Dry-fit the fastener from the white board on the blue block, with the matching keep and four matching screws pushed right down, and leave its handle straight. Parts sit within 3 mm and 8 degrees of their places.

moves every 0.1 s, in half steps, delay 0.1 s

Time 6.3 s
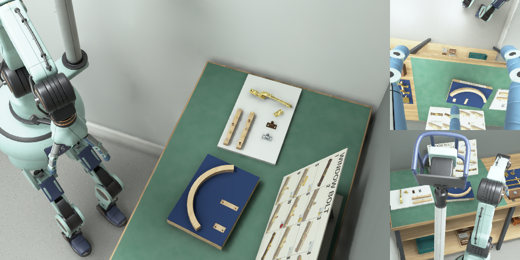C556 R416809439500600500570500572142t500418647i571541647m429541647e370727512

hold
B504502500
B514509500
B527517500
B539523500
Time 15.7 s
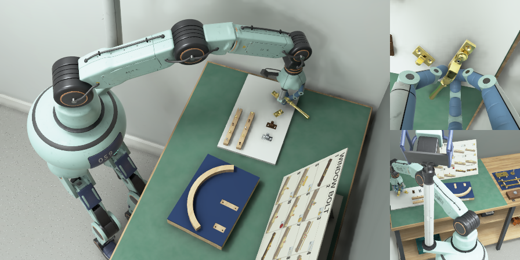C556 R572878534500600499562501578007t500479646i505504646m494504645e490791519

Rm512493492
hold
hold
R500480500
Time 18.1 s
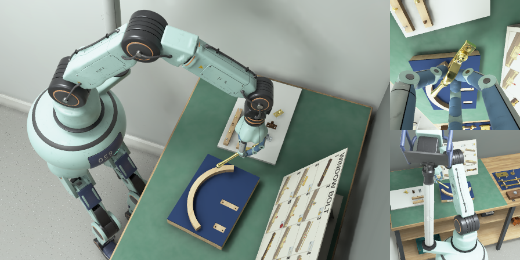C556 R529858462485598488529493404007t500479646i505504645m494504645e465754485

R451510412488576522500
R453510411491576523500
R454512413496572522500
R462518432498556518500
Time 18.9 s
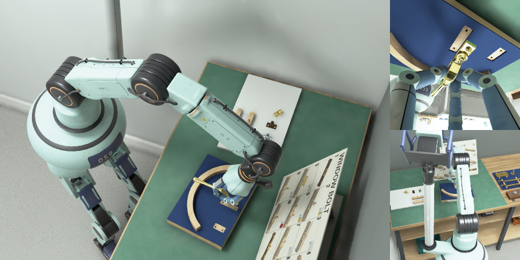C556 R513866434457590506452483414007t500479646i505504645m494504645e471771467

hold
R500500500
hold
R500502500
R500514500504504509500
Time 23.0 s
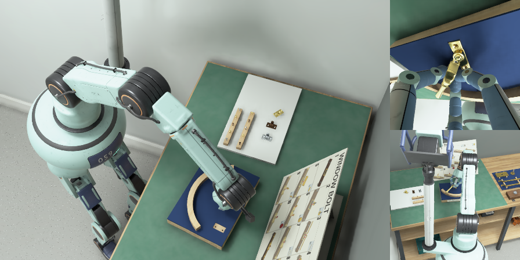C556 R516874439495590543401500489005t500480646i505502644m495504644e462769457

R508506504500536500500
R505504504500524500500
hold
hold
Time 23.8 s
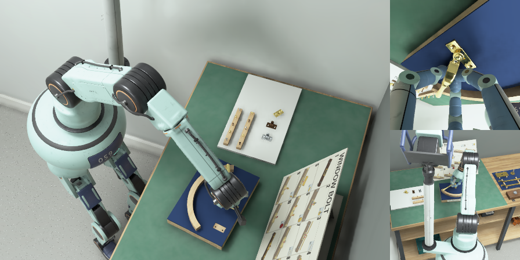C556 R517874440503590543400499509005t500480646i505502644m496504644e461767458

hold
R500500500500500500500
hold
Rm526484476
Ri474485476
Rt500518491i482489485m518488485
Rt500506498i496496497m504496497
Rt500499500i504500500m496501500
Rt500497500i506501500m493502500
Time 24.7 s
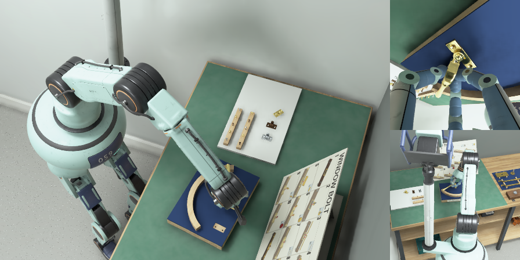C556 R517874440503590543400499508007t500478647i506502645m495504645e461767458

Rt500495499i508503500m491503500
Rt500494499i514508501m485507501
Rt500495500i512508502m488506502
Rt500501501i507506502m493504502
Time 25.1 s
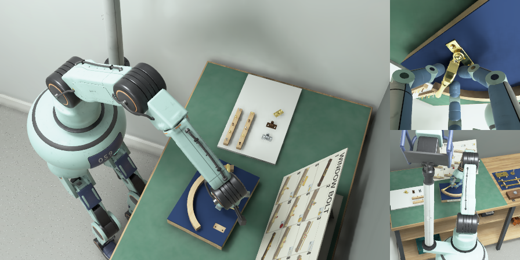C556 R517874440503590543400499509031t500472646i519509645m481510645e461767458

Rt500506500
Rt500506500i501502501
Rt500503500
Ri500501500m501499499
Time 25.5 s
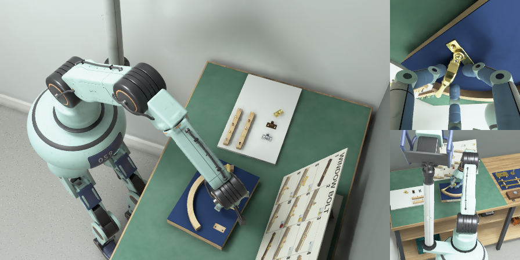C556 R517874440503590543400499509030t500477647i520511646m479512646e461767458

Rt500504498i495498498m506497497
Rt500503498i496498498m505497498
Ri497499499m504499499
Rt500499500i502501501m499501501
R500496500500502500500t500494501i507504502m494504502
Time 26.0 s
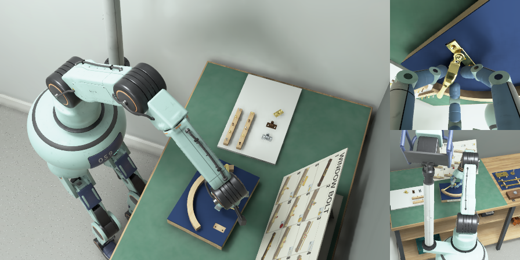C556 R517874440503590543400499509023t500478645i516509644m484510644e461767458

R500476500t500492501i509505502m491505502
R503456505500498500500t500499501i503502501m497502501
R512444521494488499500
R522446540488476501500m502499500
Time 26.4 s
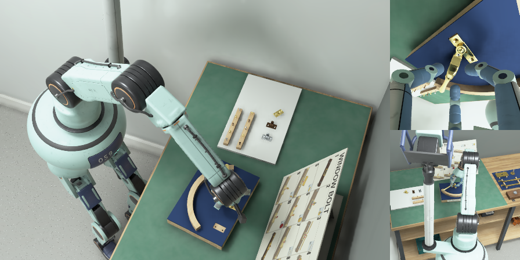C556 R518868441503590543400499508036t500473647i523513646m477513646e459762461

R539466565481460501500
R550490582477450498500t500501500
R553502590477446494500
R551502591477446491500
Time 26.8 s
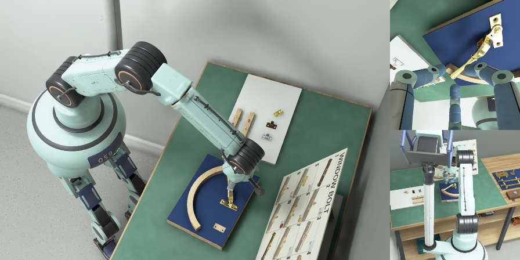C556 R526862455493596528403499477033t500476647i522513646m479512646e464759474

R551502591476446490500
R550504589477446487500
R550504589480446485500
R550506589484446484500
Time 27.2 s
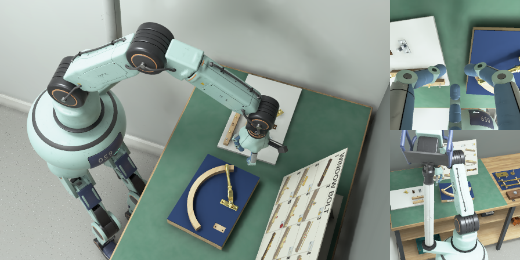C556 R536863472493599510418499443033t500476647i522513646m479512646e467757485

R549508588489446488500
R551512586496448493500
R551514584501448497500
R550516585502446499500
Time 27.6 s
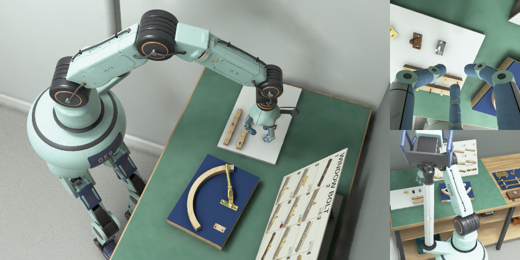C556 R549865494500600500452499413033t500476647i522513646m479512646e474761498

R550516585502448499500
R550516585500448500500
R549516580500450500500
R542518570502456499500
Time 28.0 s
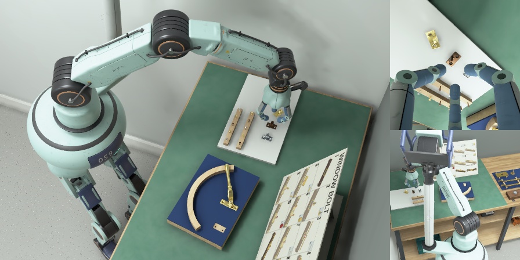C556 R559868510499600499485499401033t500476647i522513646m479512646e480768505

R527524544502472499500
R512528518502488499500
R502518503
hold
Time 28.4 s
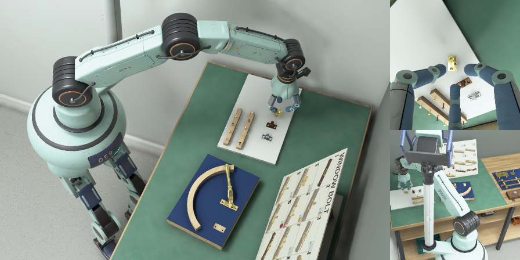C556 R565873521499600500508500400033t500476647i522513646m479512646e485778511

hold
R499514498t500504500i497498500m504498500
R499528498
R499530498i497498500
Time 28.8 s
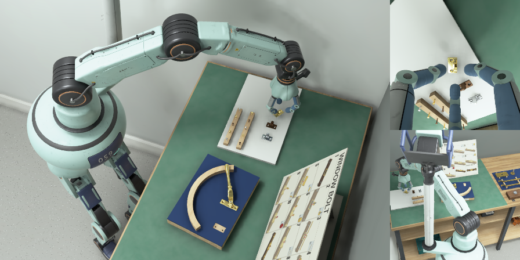C556 R565876521500600500508500400029t500478647i520512646m481511646e486778511

R500524500t500502499m502499499
R500514500t500505498i494497498m505497498
Rt500501500i499499500m501499500
Rt500503499i496498498m504497498
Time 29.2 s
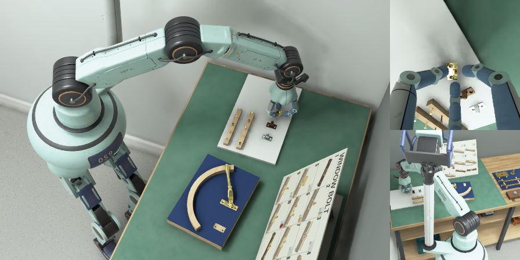C556 R565880521500600500508500400022t500481646i517510646m484510645e486780511

R500500500t500502501i498499501m501499501
Rt500503501m502499501
Rt500503501
Rt500504501i497498501m503498501
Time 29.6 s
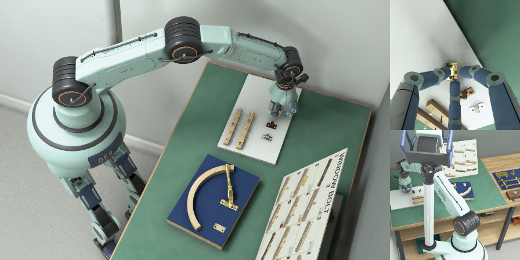C556 R565880521500600500508500400015t500485647i514508646m486508646e487780511

Rt500505500i496498500m503498500
Rt500505500i496498500m504498500
Rt500506500i495497500m504498500
Rt500505500m504498500
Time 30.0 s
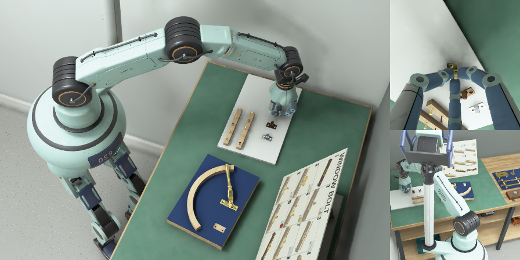C556 R565880521500600500508500400006t500491647i510506647m490506647e486780511

Rt500500499i500500499m502499500
Rt500504497i495497496m504497497
Rt500506496i493495495m506496495
Rm506497496
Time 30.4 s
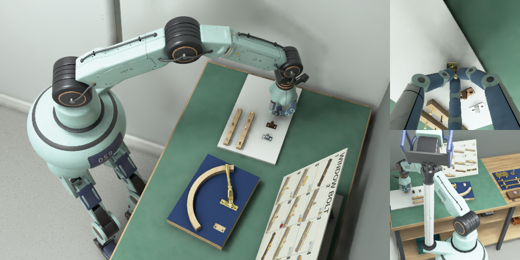C556 R565880521500600500508500400003t500492647i510506646m491505646e486780511

Rt500504498i496497498m503499498
Rm502499499
hold
Rm503498499
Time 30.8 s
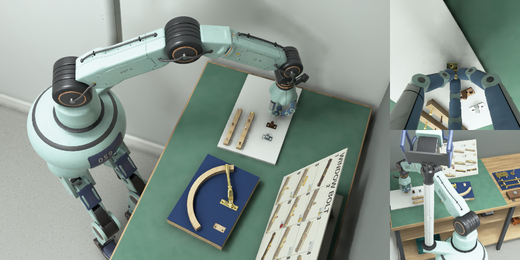C556 R565880521500600500508500400003t500492646i510506646m491505646e487780511

hold
R500486500
R500464500
R491450482500490500500
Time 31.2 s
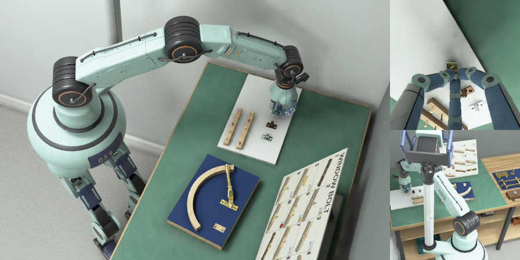C556 R565876521500600500508500400003t500492646i510506646m492505646e486778511

R476450453500474500500
R463460426500460500500
R455474412500452500500i496496498m504497498
R450482404500448500500i495495497
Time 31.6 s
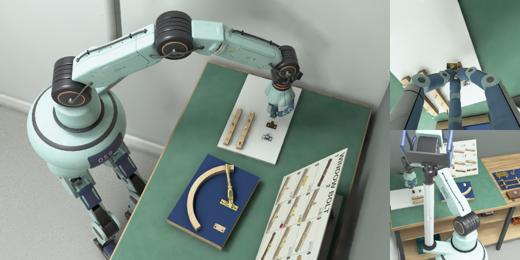C556 R558868506500600500535500406003t500492646i510506646m492505646e479767503

R450486404498446501500t500505498m505497497
R451486405498446501500i494495497
R452488407501448502500
R450488404500446500500
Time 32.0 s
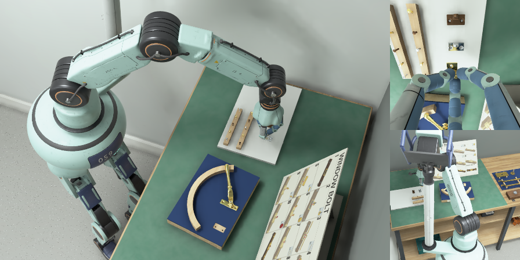C556 R547865485500600500569500427003t500492647i510506646m492505646e471759493

R450490404497446499500
R450490404496446498500
R451494405498446497500
R450496404498446494500
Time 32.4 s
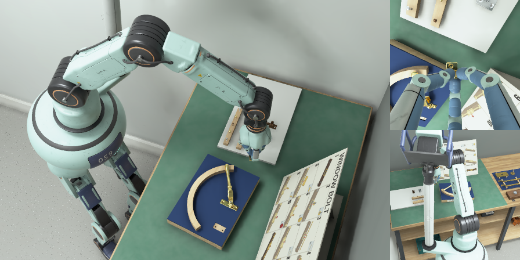C556 R536863464503600500592497461003t500492647i510506647m492505646e463753484

R449496402498446494500
R450496404498446494500
R453498404498446494500
R450500404500444493500
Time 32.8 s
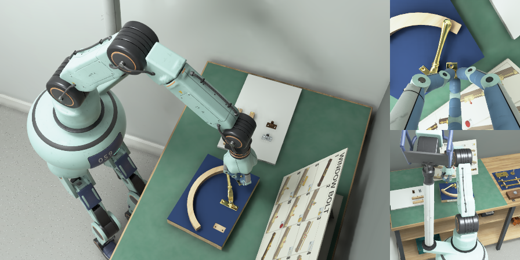C556 R525862442508600501600492501003t500492647i510506647m492505646e456751475

R450498404500444493500
R453498404500448493500
R455500412501450494500
R465510430502460496500
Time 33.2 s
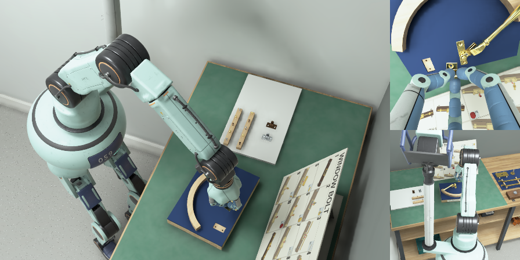C556 R514862422512599506591486539003t500492647i510506647m492505646e451752465

R477526455501474497500
R490538478499488498500
R498538494
R500530500
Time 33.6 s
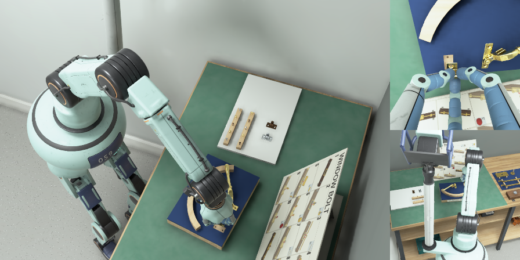C556 R511869415513599509585485550003t500492647i510506647m492505646e452757460

R500514500
Rt500506497i494495496m503497498
hold
hold
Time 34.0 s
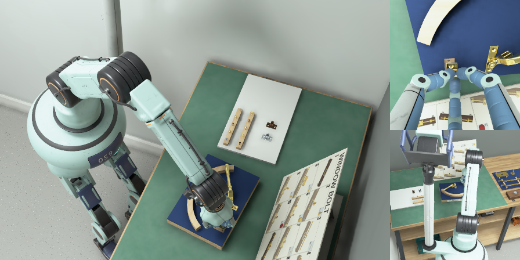C556 R511871415513599508585485550003t500492647i509506646m492505646e452757459

R502510499
R502518496500502500500
R501516497
R501508497
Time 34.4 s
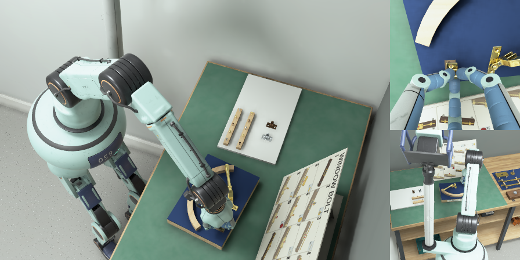C556 R511873415513599508586485549003t500492647i509505646m492504646e453759458

R500504500
R500504500
R498502501501500502500
R497502502502500503500
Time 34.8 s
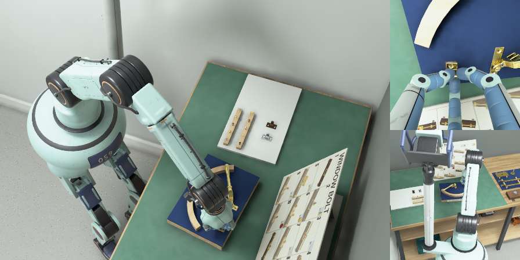C556 R511874415512599508586485549003t500492647i509506646m492505646e453759458

R498502501504500507500
R502502499505500511500
R501502497
R498502494501500504500
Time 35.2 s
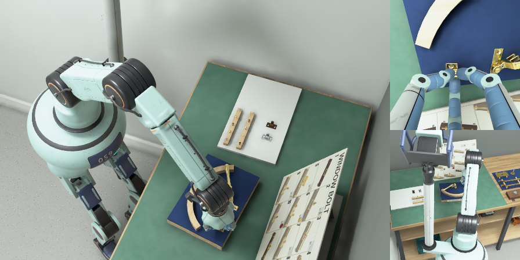C556 R511874415507599511587488549003t500492647i509506646m491505646e455761457

R498502497493500504500
R501502502487500506500
R503504505484500508500
R503504505485500510500
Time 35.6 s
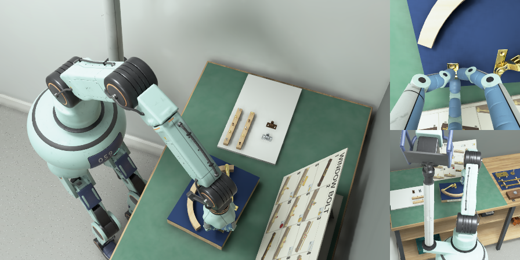C556 R511875415502600504587496549003t500492646i509506646m492505646e456761459

hold
R501502502
hold
hold
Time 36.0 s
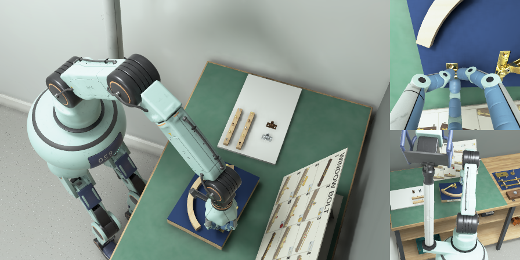C556 R511875415499600500587500549003t500492647i510506646m491505646e457761460

Rt500504499i496495498m503498499
Rt500501499i499498499m501499499
Rt500499500i501501500m499501500
Rt500497500i503502500m497502500
Rt500495500i504503500m495503500
Rt500490499i507504500m493504500
Rt500492499i504502500m495502500
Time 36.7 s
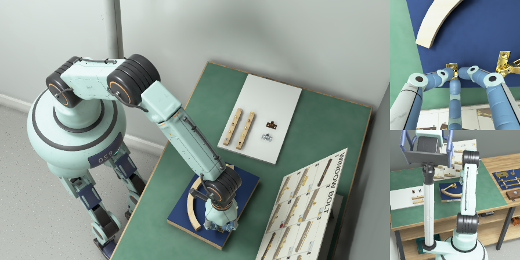C556 R511875415499600500587500549014t500486646i514509646m487508646e457761460

Rt500496500
R502496499
R502476499
R499456503t500503500i497498500m502499500
